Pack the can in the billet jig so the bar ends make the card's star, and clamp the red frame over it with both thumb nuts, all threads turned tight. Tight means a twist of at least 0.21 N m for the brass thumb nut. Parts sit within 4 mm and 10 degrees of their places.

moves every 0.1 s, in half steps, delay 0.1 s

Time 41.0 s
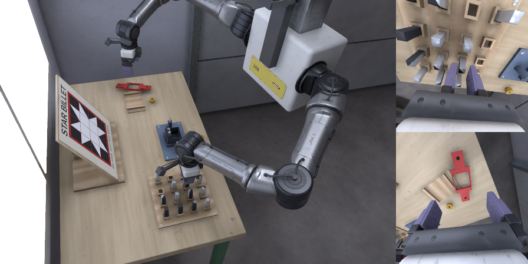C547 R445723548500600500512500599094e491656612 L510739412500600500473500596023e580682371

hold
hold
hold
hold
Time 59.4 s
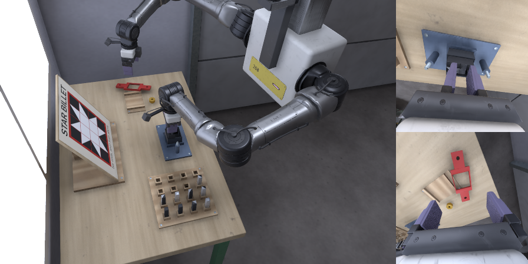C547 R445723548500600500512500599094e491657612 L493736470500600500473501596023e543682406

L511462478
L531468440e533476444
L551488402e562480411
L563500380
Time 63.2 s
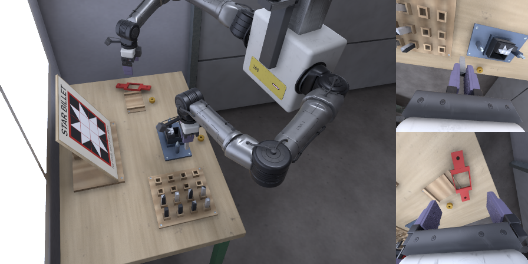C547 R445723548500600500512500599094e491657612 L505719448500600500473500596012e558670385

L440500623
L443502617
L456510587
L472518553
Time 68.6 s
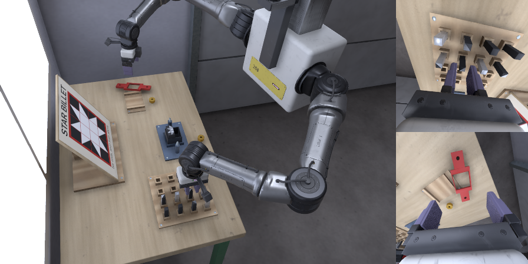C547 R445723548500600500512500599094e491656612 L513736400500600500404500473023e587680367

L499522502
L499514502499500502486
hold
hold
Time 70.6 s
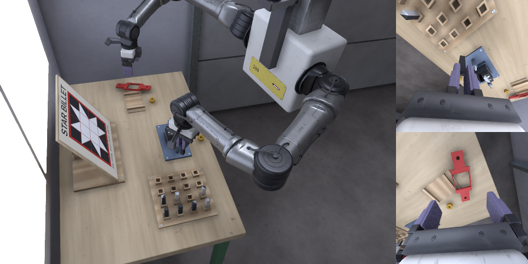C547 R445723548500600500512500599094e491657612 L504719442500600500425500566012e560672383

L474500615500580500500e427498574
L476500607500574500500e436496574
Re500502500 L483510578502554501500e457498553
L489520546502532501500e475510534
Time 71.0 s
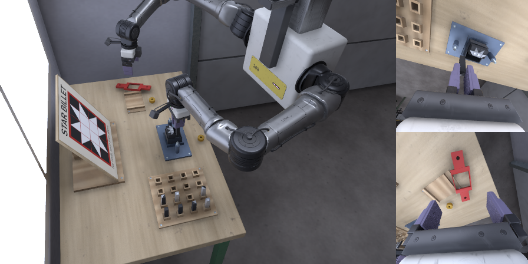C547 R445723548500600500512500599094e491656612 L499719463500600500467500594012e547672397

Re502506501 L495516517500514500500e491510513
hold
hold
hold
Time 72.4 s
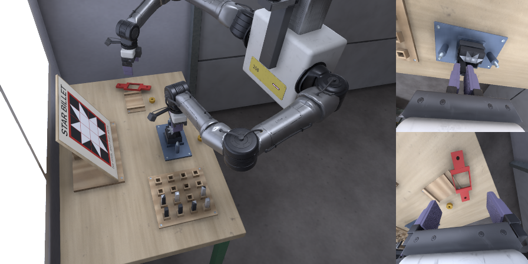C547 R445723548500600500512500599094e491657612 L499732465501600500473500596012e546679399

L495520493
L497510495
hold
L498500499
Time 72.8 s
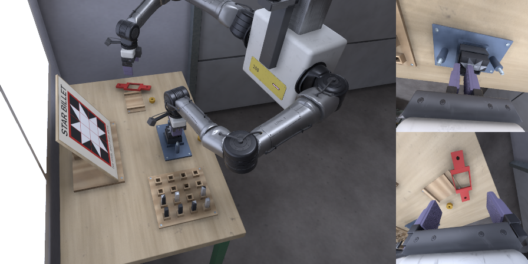C547 R445723548500600500512500599094e491657612 L498736465500600501473500596012e547682399

hold
L498500499500500500511
hold
hold
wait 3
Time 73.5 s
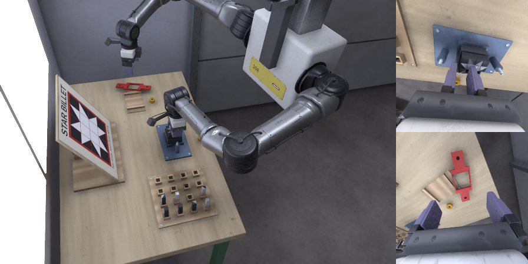C547 R445723548500600500512500599094e491657612 L498736464500600500473500596023e547682399

L500496500
L501480496
L502464483
L503470442e526476461
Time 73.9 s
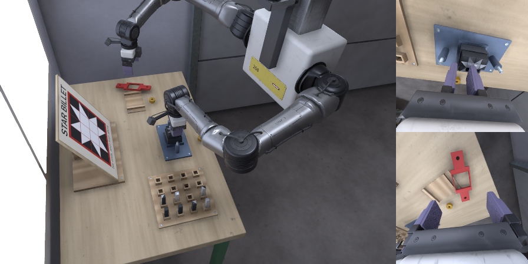C547 R445723548500600500512500599094e491657612 L498732463500600501473500596023e548680398

L506486402e548482439
L507498376e562488429
L509500375e564492433
L507500373e564492439
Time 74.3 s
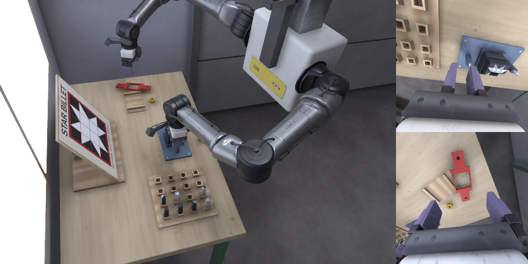C547 R445723548500600500512500599094e491656612 L499731444500600501473500596023e555677388

L507500373e564490445
L506500372499500502500
L507502373
L507504379
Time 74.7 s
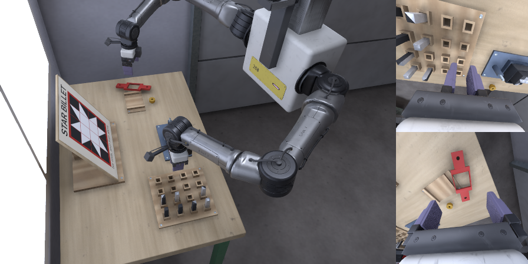C547 R445723548500600500512500599094e491656612 L500731414500600500473500596023e571675375

L507508389
L503520423
L501532459
L501528487
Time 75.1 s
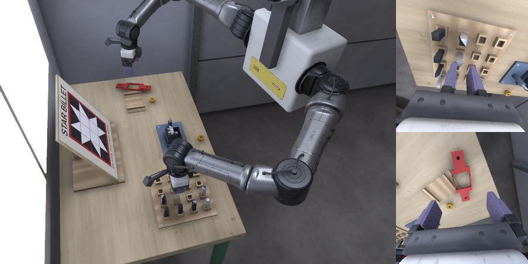C547 R445723548500600500512500599094e491656612 L501734397500600500473500596023e578677371

hold
hold
hold
L499510502
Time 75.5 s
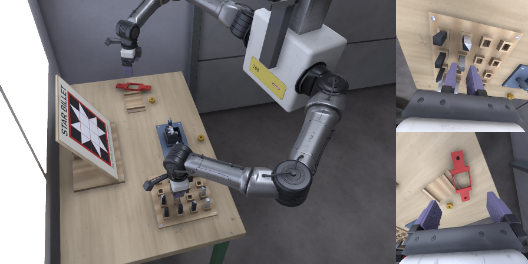C547 R445723548500600500512500599094e491656612 L501736397500600500473500596023e578678371

L499520502
L502520501
L500512500500500500486
L500506500
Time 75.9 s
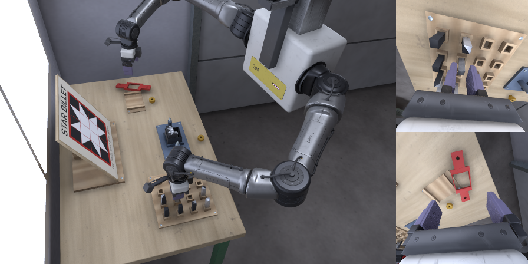C547 R445723548500600500512500599094e491656612 L501739397500600500473500596023e578680371

hold
hold
hold
hold
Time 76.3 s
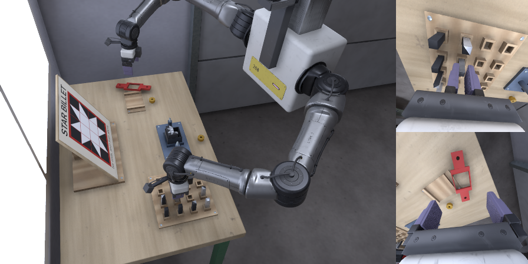C547 R445723548500600500512500599094e491656612 L501740397500600500473500596013e578680372

L500496500
L500476500e500482497
L499452502e498468496
L498420511
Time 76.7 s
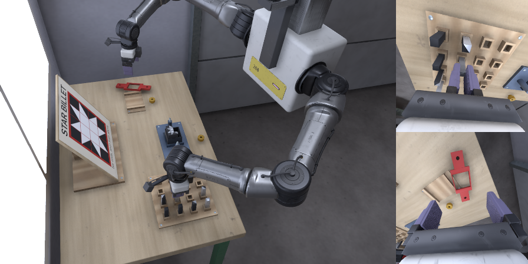C547 R445723548500600500512500599094e491657612 L501735397500600500473500596012e578677371

L499404528
L496418565
L494452601
L491480625e443488535
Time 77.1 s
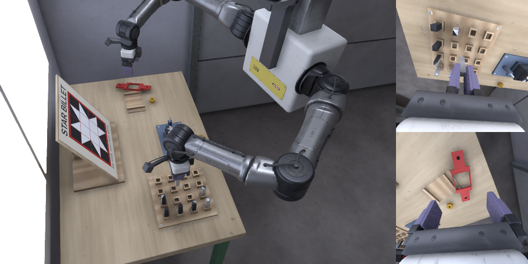C547 R445723548500600500512500599094e491657612 L501720409500600500473500596012e574670373

L492494628
L493498627
L493500627
L492500628
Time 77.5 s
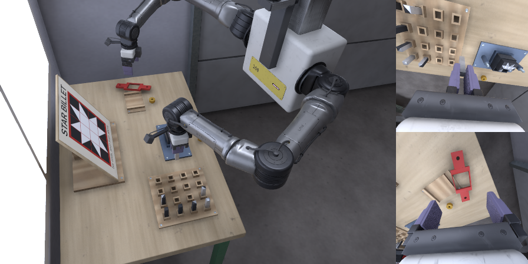C547 R445723548500600500512500599094e491657612 L499719436500600500473500596012e561670382

L492500628e434502567
Re500500500 L493500624e435496571
L492502615
L497512585
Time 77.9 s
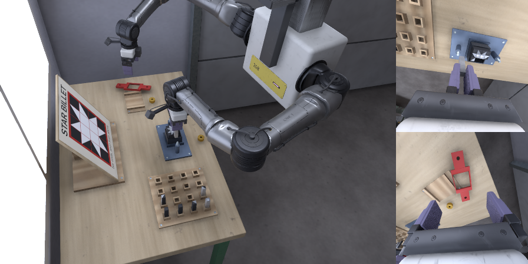C547 R445723548500600500512500599094e491657612 L498719461500600500473500596012e548670397

L498514554
L497516521
hold
hold
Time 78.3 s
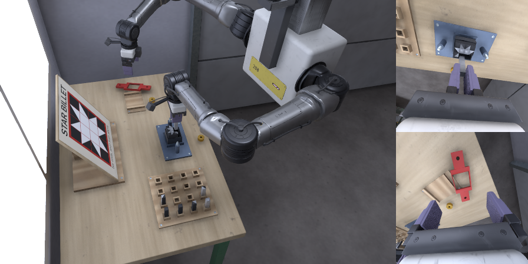C547 R445723548500600500512500599094e491657612 L497721468500600500473500596012e544672401

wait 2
L500510500503500500500
L500524500504500501500
L501538498
L500546500
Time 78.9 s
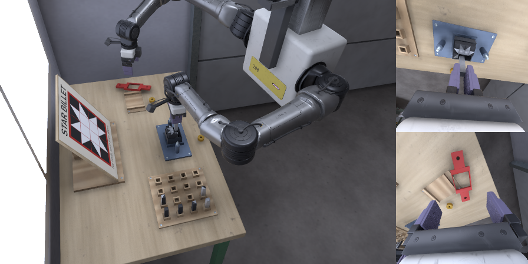C547 R445723548500600500512500599094e491657612 L497724468500600502473498596012e545674401

L500548500
L500544500
L498534496
L495520493
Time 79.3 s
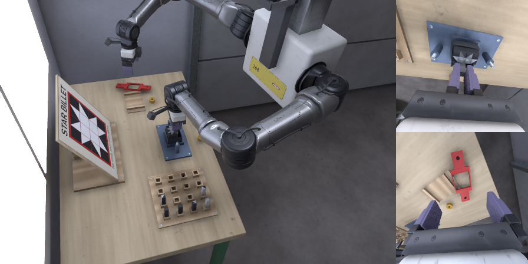C547 R445723548500600500512500599094e491657612 L498734468499600502473498596012e545680401

L495508493
hold
hold
L500500500
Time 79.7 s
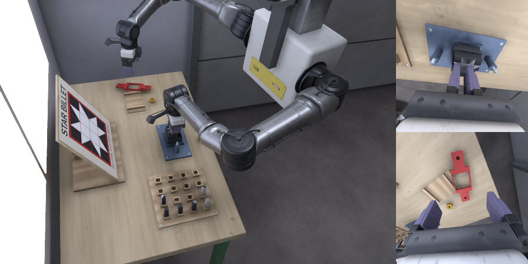C547 R445723548500600500512500599094e491657612 L497736467499600502473498596012e546681401

hold
hold
hold
hold
L500500500
hold
hold
L500500500500500500511
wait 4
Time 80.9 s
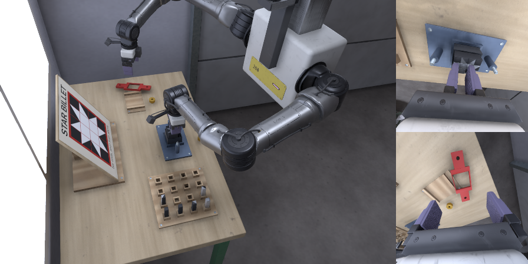C547 R445723548500600500512500599094e491657612 L497736468499600502473498596023e546681401

hold
L503490497
L505470491
L515464465e519470466
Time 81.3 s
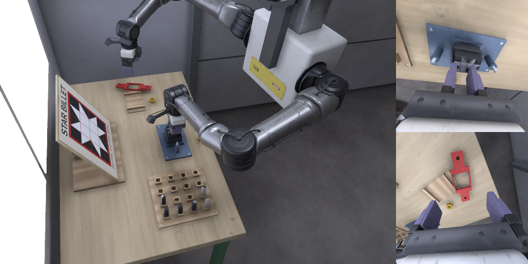C547 R445723548500600500512500599094e491657612 L497734467499600502473498596023e546680400

L529478427
L541494395
L549500383
L550500382498500499500
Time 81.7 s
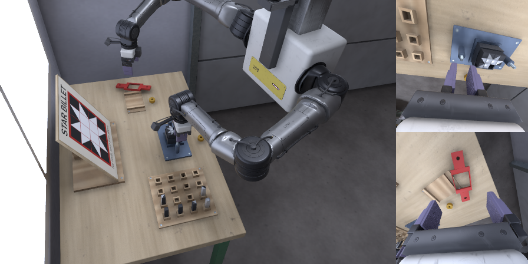C547 R445723548500600500512500599094e491657612 L505731448499600502473498596023e558677385

L549500383e587486428
L549500383
L549500380498500499500
L549502380
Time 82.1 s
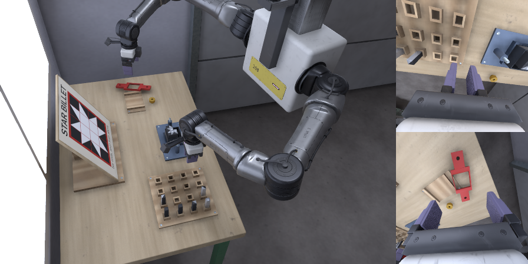C547 R445723548500600500512500599094e491657612 L515731424499600501473499596023e577675371

L549500383
L548502385e594490462
L546504386497500500500e587486470
L538514408
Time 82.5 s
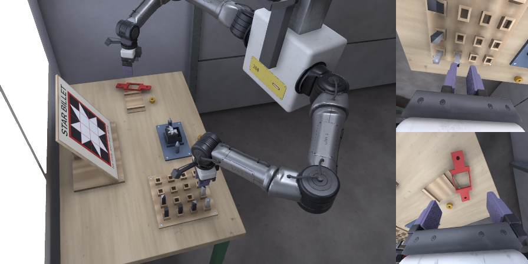C547 R445723548500600500512500599094e491657612 L523731403500600501473499596023e592674364

L525530444
L508532478
L501518496
hold
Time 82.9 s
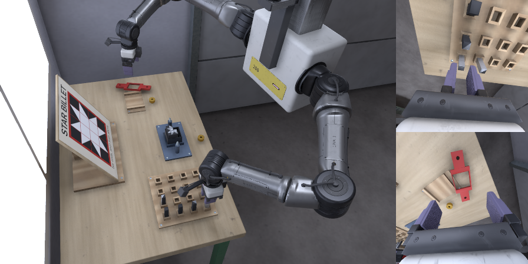C547 R445723548500600500512500599094e491657612 L527736392500600500473500596023e602674361

L501500498
hold
hold
hold
L500510500
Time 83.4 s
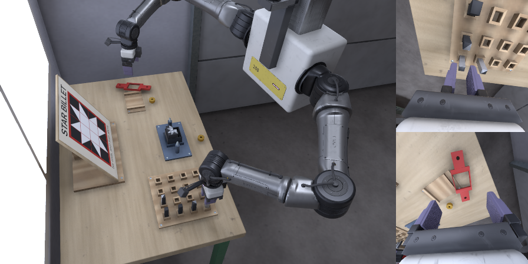C547 R445723548500600500512500599094e491657612 L528736392500600500473500596023e602674361

L500520497
L500520497
L501514498500500500486
hold
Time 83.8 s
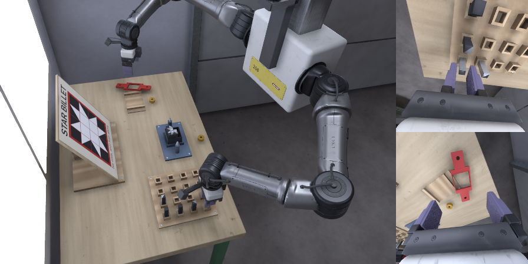C547 R445723548500600500512500599094e491657612 L528739392500600500473500596023e602676362

hold
hold
hold
hold
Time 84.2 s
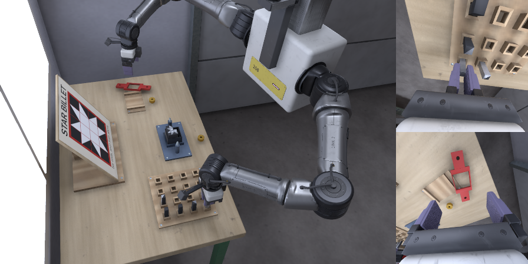C547 R445723548500600500512500599094e491657612 L528740392500600500473500596012e602676362

L498496499
L498476499
L499450502
L495420512
L488402529e483456501
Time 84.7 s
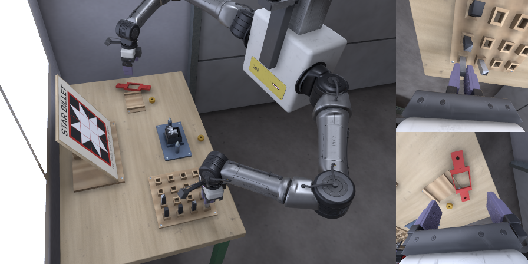C547 R445723548500600500512500599094e491657612 L528735392500600500473500596012e602674361

L473418564e455460509
L461452596
L454482616
L453494621
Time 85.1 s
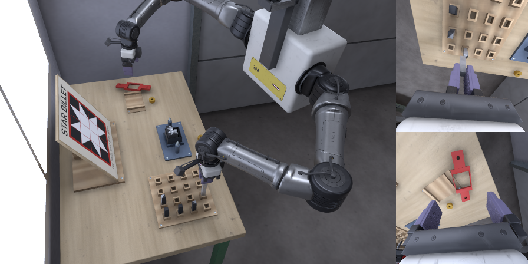C547 R445723548500600500512500599094e491657612 L522719406500600500473500596012e589668365

L453500621
L451500620e399500555
L452500622e399498563
Re500504500 L450500621e403498572
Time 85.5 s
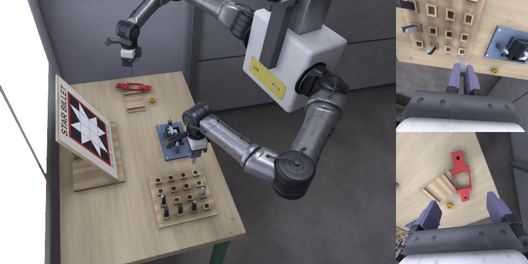C547 R445723548500600500512500599094e491655612 L512719431500600500473500596012e568668376

L453502621e405502579
Re502504501 L454498619
L455496618
L455498609
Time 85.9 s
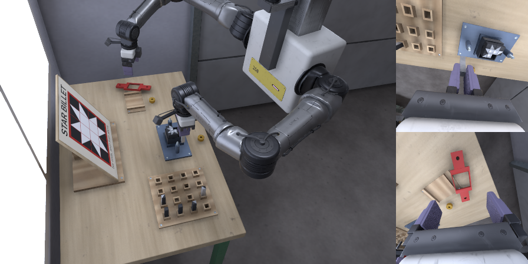C547 R445723548500600500512500599094e491658613 L504719453500600500473500596012e554668389

L466514582
L482520551
L493516520
hold
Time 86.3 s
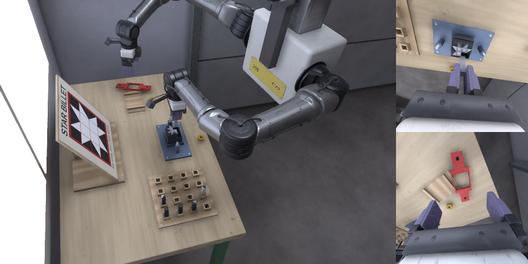C547 R445723548500600500512500599094e491657612 L497721472500600500473500596012e542670404

hold
hold
hold
L501512498498500499500
L501524498497500497500
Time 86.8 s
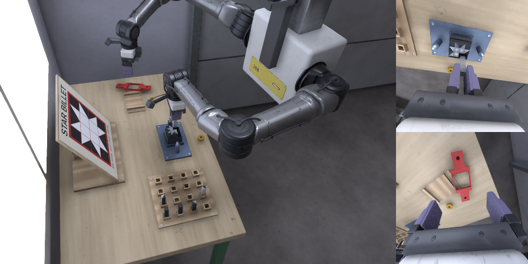C547 R445723548500600500512500599094e491657612 L497722472500600500473500596012e543670404

L502538501
L500546503
L500548500
L501544498
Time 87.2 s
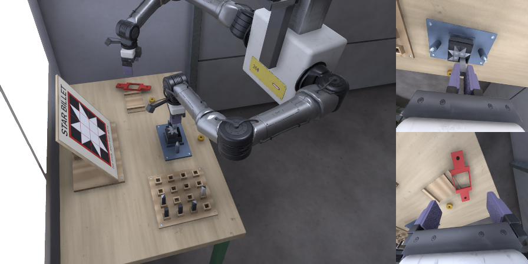C547 R445723548500600500512500599094e491657612 L497730472501600499473502596012e542675405

L498532496
L495520493
L495510493
hold
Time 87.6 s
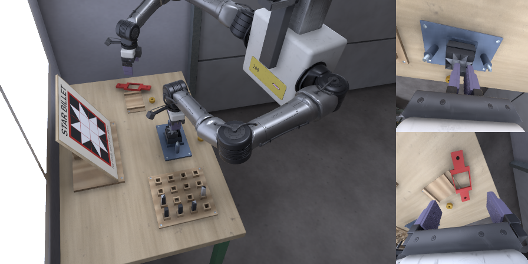C547 R445723548500600500512500599094e491657612 L496736471501600499473502596012e543678405

L501500498
hold
L500500500500500500511
L500500500
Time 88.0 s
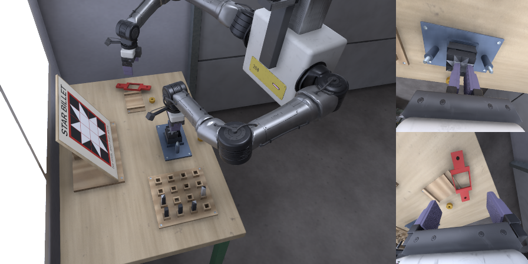C547 R445723548500600500512500599094e491657612 L496736471501600499473501596012e543678405

hold
hold
hold
hold
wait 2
